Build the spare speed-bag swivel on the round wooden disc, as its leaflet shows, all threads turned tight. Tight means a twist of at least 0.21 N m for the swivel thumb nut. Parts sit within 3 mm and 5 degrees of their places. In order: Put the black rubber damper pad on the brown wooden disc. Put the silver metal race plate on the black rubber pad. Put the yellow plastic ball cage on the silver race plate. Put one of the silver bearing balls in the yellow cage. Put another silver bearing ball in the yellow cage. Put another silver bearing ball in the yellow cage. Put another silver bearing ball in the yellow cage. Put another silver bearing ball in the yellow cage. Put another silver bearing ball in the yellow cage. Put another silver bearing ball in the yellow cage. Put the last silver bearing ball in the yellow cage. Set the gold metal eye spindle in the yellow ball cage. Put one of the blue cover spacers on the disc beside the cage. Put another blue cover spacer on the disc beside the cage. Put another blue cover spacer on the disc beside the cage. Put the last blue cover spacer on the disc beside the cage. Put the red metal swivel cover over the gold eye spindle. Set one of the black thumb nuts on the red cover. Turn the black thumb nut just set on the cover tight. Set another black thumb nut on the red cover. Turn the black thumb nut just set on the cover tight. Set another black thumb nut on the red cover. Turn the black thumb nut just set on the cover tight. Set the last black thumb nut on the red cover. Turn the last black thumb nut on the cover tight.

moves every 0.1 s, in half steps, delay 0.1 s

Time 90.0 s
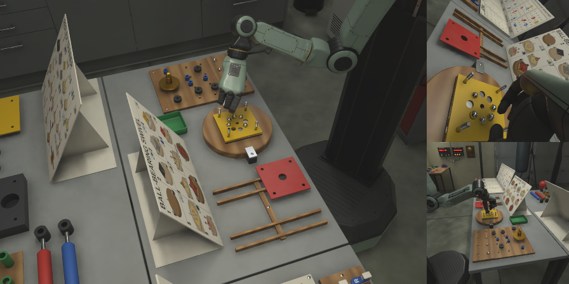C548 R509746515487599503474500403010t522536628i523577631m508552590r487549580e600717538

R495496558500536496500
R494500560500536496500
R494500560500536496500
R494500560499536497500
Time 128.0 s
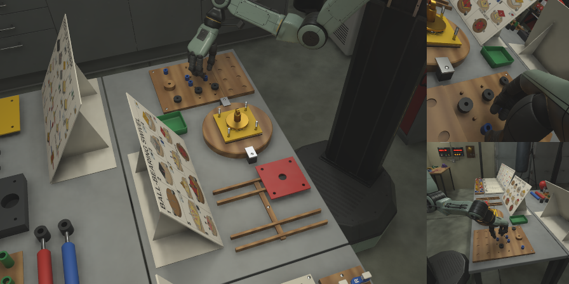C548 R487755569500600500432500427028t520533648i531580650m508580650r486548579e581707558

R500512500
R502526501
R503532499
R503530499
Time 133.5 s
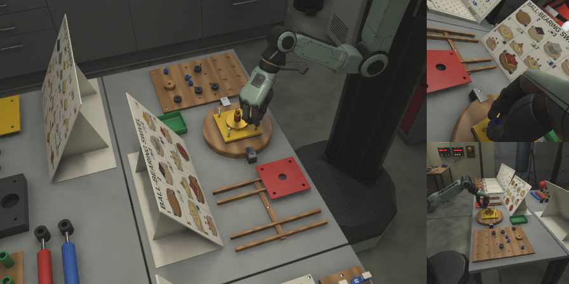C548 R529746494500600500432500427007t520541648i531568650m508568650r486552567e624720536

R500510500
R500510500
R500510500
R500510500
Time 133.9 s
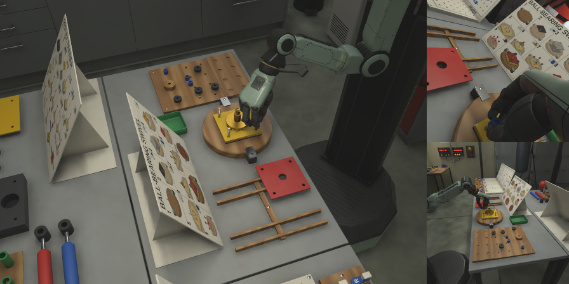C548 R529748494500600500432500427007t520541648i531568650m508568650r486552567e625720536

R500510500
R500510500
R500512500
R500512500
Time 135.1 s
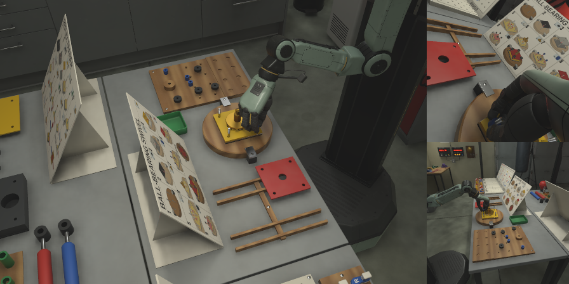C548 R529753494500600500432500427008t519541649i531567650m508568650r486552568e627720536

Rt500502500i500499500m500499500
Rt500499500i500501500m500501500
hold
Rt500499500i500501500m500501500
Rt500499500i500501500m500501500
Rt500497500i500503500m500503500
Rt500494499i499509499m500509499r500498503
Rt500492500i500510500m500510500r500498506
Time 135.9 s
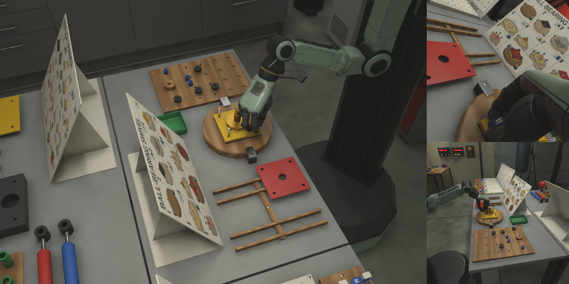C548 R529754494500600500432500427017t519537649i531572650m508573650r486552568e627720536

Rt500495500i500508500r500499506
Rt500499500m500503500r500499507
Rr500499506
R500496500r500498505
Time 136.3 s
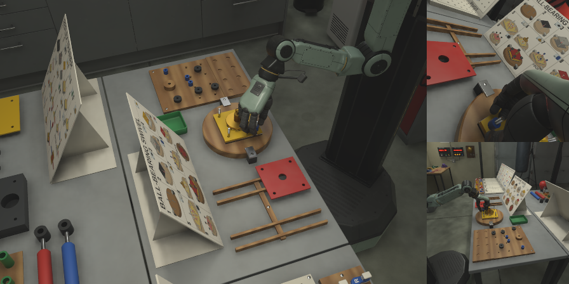C548 R529754494500600500432500427028t519532649i531580650m508580650r487549577e627720536

R500480500
R500460500
R497434503
R491418512500504500500
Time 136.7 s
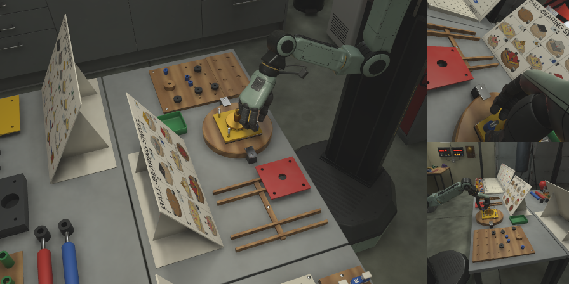C548 R529745495500600500432500427028t519533649i531580650m508580650r486548580e624720536

R468442537501510498500
R446476562501516498500
R436496576500520500500
R435502578500520500500
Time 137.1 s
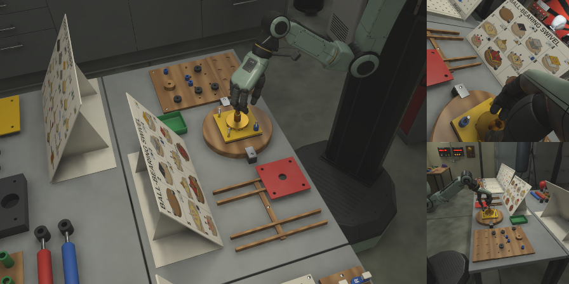C548 R519737507500600500424500435028t519533649i531580650m508580650r486548580e614720536

R436504576500520500500
R436506576502520501500
R435506578502520501500
R433506577502520501500
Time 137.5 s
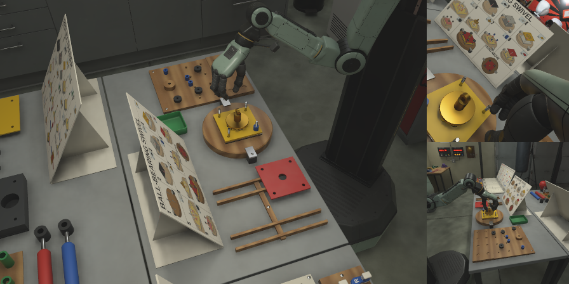C548 R504738524501600499415500447028t519533649i531580650m508580650r486548580e604718538

R434506575502520501500
R436504576502520501500
R435504578501522503500
R436506576501522503500
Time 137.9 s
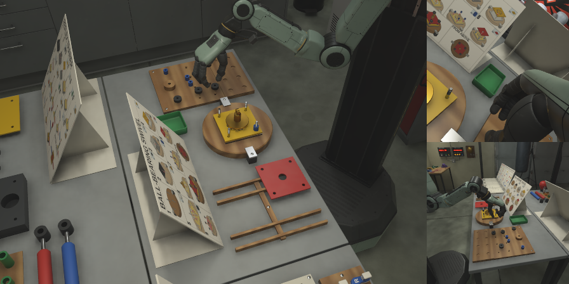C548 R490739541501600499408500462028t519533649i531580650m508580650r486548580e593715543

R436512576502520501500
R437520574502520501500
R444538566501518503500
R456556552501514503500
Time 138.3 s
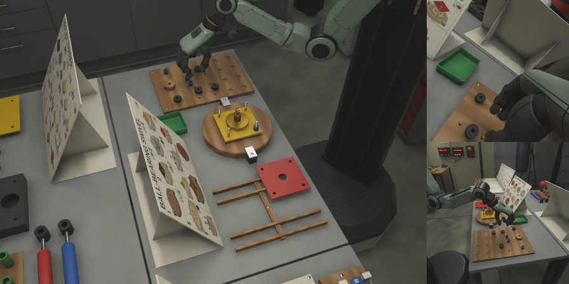C548 R476745558501600499403501475028t519533649i531580650m508580650r486548580e584710548

R473556530503508503500
R489546511503504503500
R497526501
R501508498
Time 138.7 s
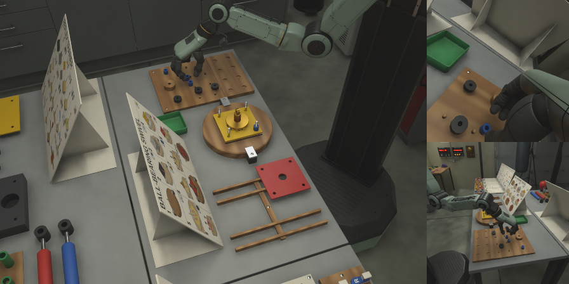C548 R473754562501600499402500480028t519533649i531580650m508580650r486548580e583710549

hold
hold
R501514498
R501528498
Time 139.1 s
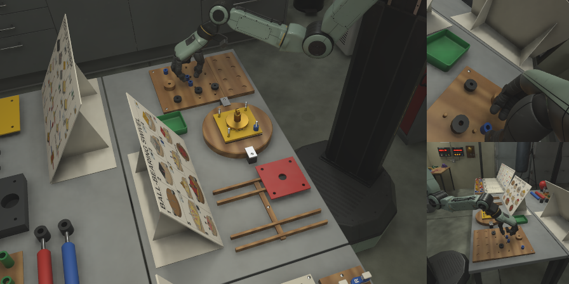C548 R473756562500600500402500480028t519533649i531580650m508580650r486548580e583710549

R503534499
R503530499
R503518499
hold
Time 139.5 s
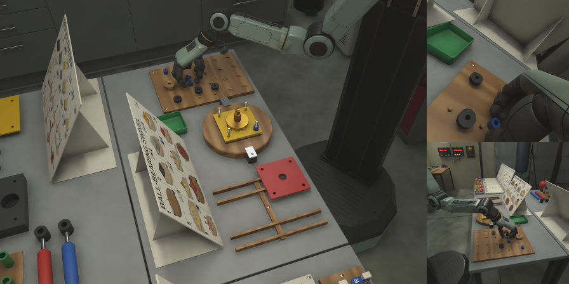C548 R473762562500600500402500479028t519533649i531580650m508580650r486548580e584711549

hold
Rt500502500i500498500m500498500
Rt500505500i500495500m500495500
Ri500495500
Rt500504500i500494500m500495500
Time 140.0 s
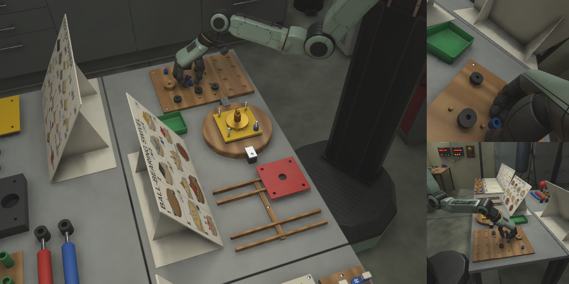C548 R473762562500600500402500479020t519537649i531576650m508576650r486548580e584711549

R500500500t500504500i500494500m500495500
Rt500504500i500494500m500495500
Rt500504500i500494500m500495500
Rt500504500i500494500m500495500
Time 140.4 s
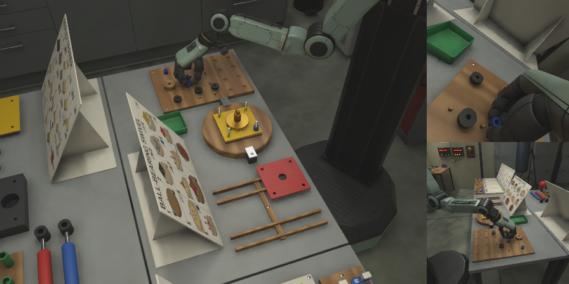C548 R473762562500600500402500479011t519540649i531569650m508570650r486548580e584711549

Rt500501500i500498500m500499500
Rt501505499i499498499m500499499r500500499
Rt501509497i499497498m500498498r500500497
Rt501511497i499495498m499496498r500500496
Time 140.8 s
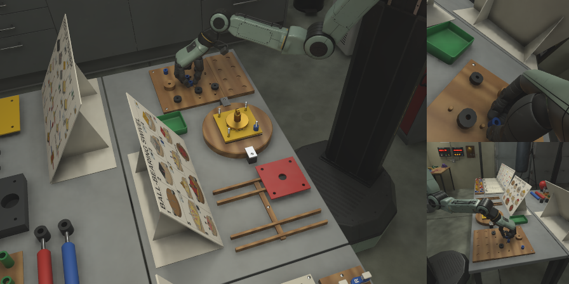C548 R473762562500600500402500479009t519541649i531568650m508570650r486548579e584711549

R500498500t501510497i499495498
R500484500t501510497i499493498m500494498r500500496
R500466500m500495498
R501442498r500500497
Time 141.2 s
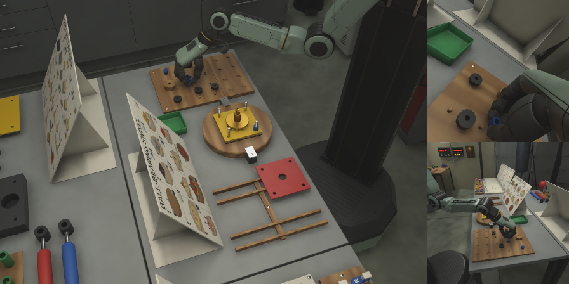C548 R473758562500600500402500479007t519542648i531568650m508569650r487548574e584710549

R504422491r500501497
R510416474
R520422454r500501497
R530444434499502497500
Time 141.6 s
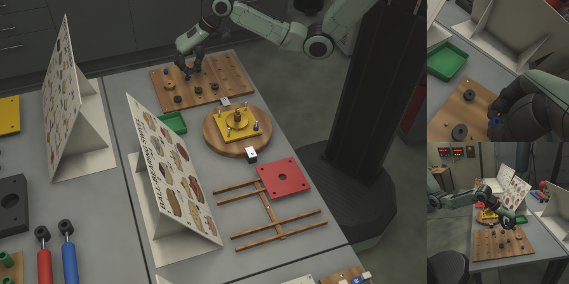C548 R476741556499600500402499480007t519542648i531568650m508569650r486549571e584711547

R536466418499504497500r500501498
R540484408
R541496406500502500500
R540500408500504500500t502510497r500502499
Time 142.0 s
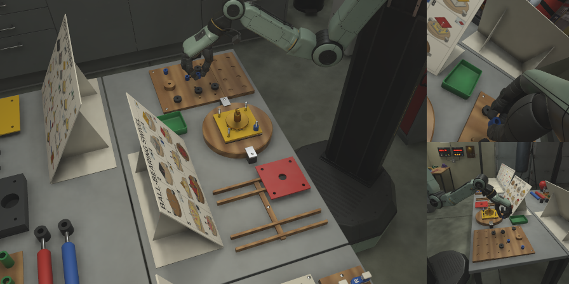C548 R484736537499600500402499482007t519542648i531568650m508569650r486550569e591714540

R539500410
R540500408499502497500
R542500409499502497500
R540500408498502499500
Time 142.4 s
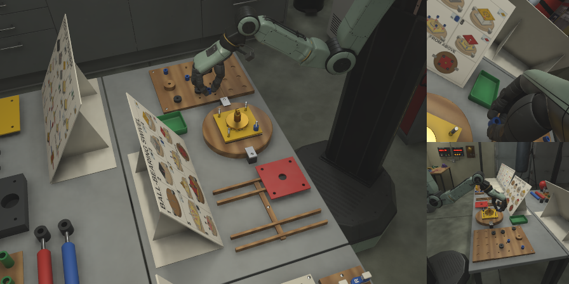C548 R493736516500600500401500485007t519542648i531568650m508569650r486552568e599717534

R540502408498502499500
R539500410500504500500
R541502413
R534510423498502499500
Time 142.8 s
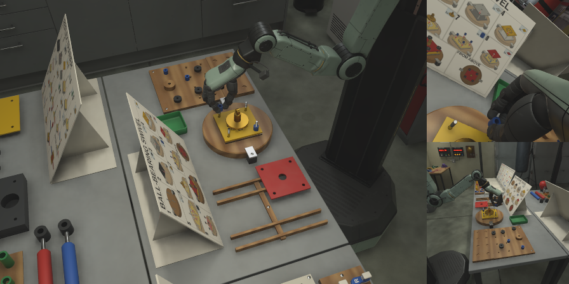C548 R502736496500600501401500487007t519542648i531568650m508569650r486552568e604718529

R526522439
R516532465
R507532488
R501520498
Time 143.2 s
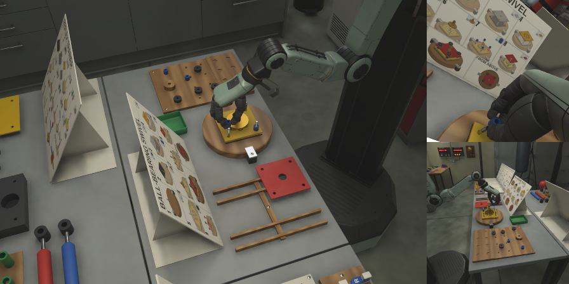C548 R506742487500600500401500488007t519542648i531568650m508569650r486552568e608718528

hold
R500500500
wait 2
R502504501i498493497
R502508501
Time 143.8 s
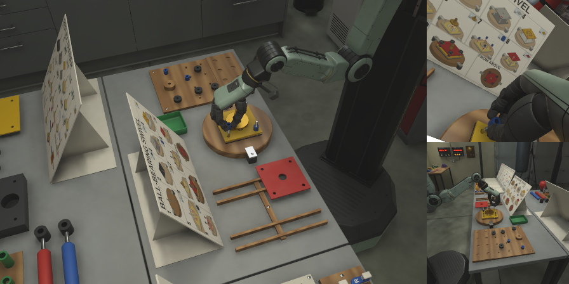C548 R506743487500600500401500488007t519542648i531568650m508569650r486552568e608718528

R500510500
R500510500
R502512501
R500512500
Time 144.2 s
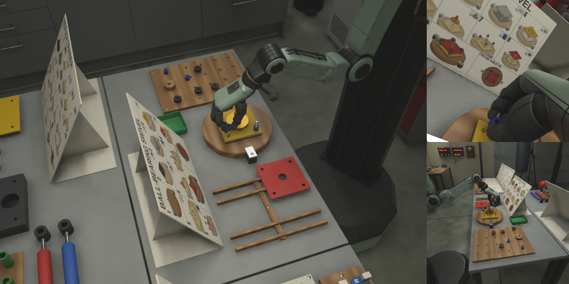C548 R506745487500600500401500488007t519542648i531568650m508568649r486552568e609719529

R500510500
R500510500
R500510500
R500510500
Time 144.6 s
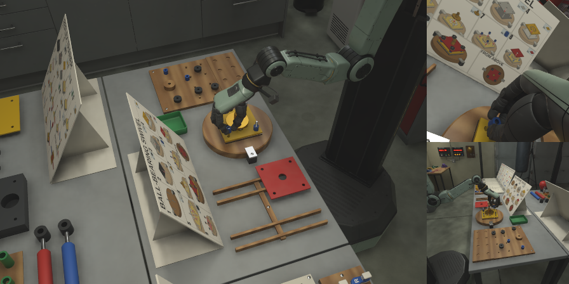C548 R506748487500600500401500488007t519542648i531568650m508568649r486552568e610719529

R500510500
R500510500
R500510500
R500510500
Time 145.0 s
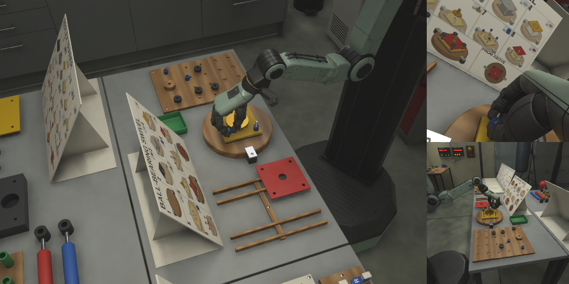C548 R506750487500600500401500488007t519542648i531568650m508568649r486552568e610719529

R500510500
R500510500
R500510500
R500510500
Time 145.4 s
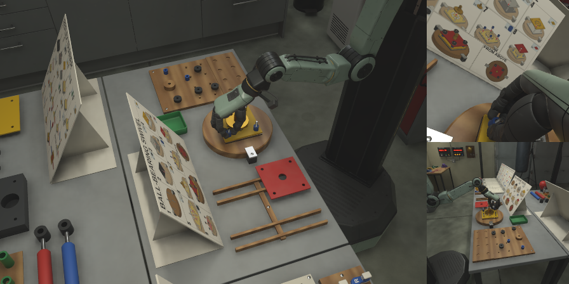C548 R506753487500600500401500488007t519542648i531568650m508568649r486552568e611719530

hold
R500502500
hold
hold
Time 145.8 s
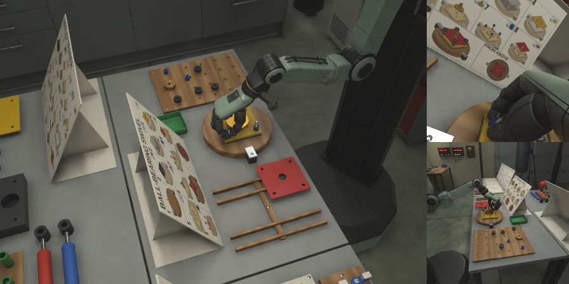C548 R506754487500600500401500488007t519542648i531568650m508568649r486552568e611719530

Rt501505499i499496499m500498500
Rt500499500i500499500m500499500
Ri500501500m500501500
hold
Rt500500499i500501500m500502500
Rt500499500i500502500m500502500
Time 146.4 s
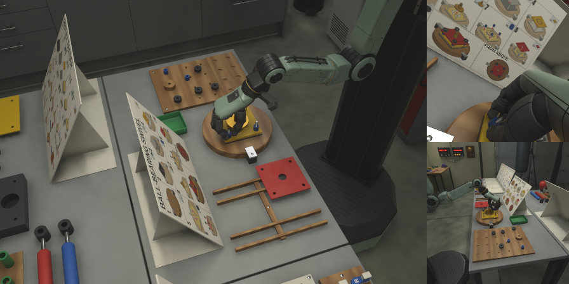C548 R506754487500600500401500488010t519540649i531569650m508569650r486552568e611719530

Rt500495500i500506500m500506500r500500501
Rt500491500i500512499m500509500r500498505
Rt500493500i500510500r500497508
Ri500505500r500497508
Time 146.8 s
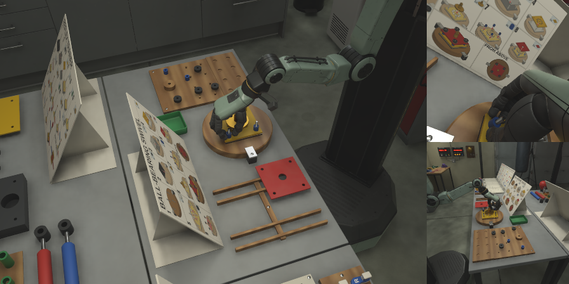C548 R506754487500600500401500488024t519534648i531577650m508577650r487551571e611719530

Rt501500500r500499506
Rr500500504
R500488500
R500466500
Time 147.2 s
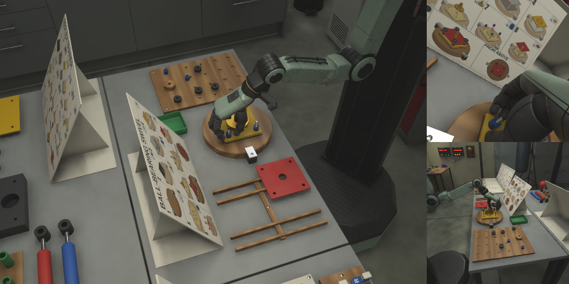C548 R506753487500600500401500488028t520533648i531580650m508579650r486549578e611719530

R498440506
R492418514
R478428534500496500500
R457464565501492498500r500499501
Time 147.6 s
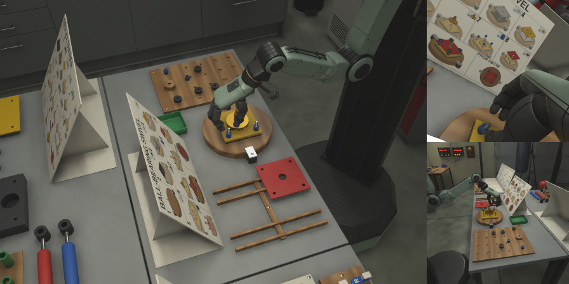C548 R505739489499600499401499487028t520533648i531580650m508579650r486549579e606718528

R444492588501490498500
R440502593500490500500
R440506593500492500500
R443504591502492501500
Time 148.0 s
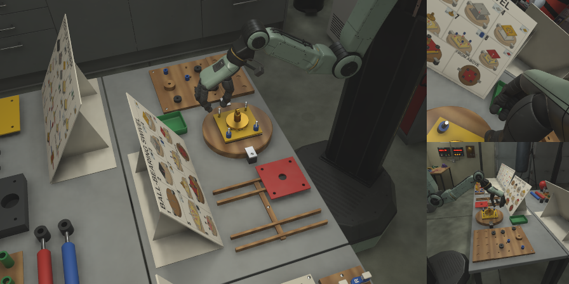C548 R493737508501600499402500480028t520533648i531580650m508579650r486548580e597716533

R443504591502490501500
R443504591499490502500
R443504591499492502500
R443504591502492501500
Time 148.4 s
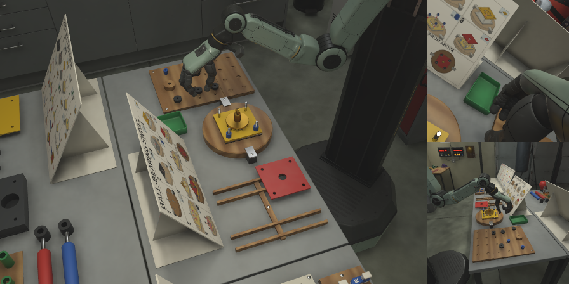C548 R480738529501600499404500472028t520533648i531580650m508579650r486548580e586712540

R443504591502490501500
R444504590501490503500
R444504590501492503500
R443504591501492503500
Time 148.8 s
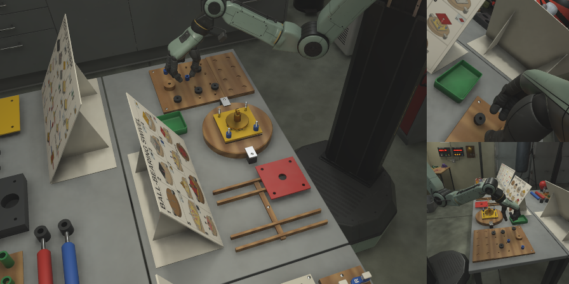C548 R467740550501600500406500465028t520533648i531580650m508579650r486548580e572704549

R445504586500490500500
R450508579500492500500
R455512572501494503500
R465522557501494503500
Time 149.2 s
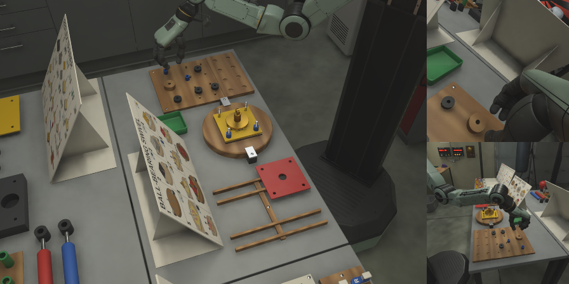C548 R455741569501600499409501459028t520533648i531580650m508579650r486548580e560692560

R472530545501496503500
R475536537501496503500
R480542529
R488548515
